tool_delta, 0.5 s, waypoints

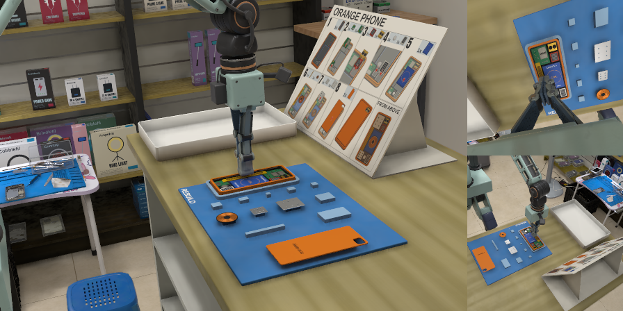R -7 427 1042, 0 100 -1, 33 -1 -94, 0. Camera 467, -2 36 93, 100 7 0

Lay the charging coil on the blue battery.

R472546484501500558545
